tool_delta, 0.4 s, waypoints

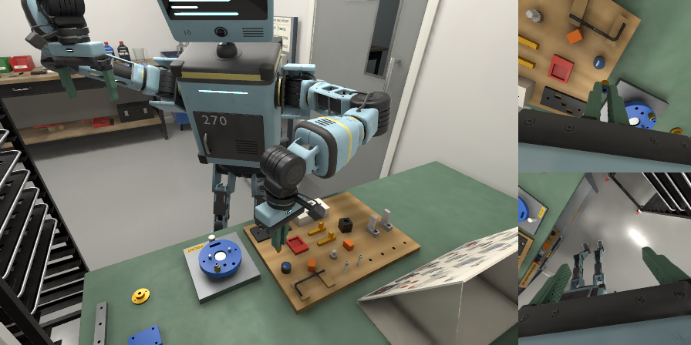R -428 193 693, 0 100 0, -98 0 19, 110. L 46 481 462, 0 100 0, -76 0 -65, 11. Base. Camera 603, 0 53 85, 100 0 0

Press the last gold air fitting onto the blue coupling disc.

R500500500 L450573502500500500489
